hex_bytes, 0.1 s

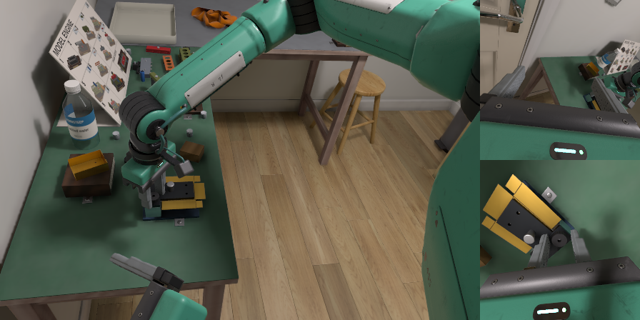R -126 589 491, 0 100 0, -45 0 -89, 35. L -119 395 158, -77 40 50, 38 -35 86, 110. Base. Camera 1379, 7 69 72, 99 -10 0

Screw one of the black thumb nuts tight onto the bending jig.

8037FD7FF800800800ADF800800800800800800000800800800
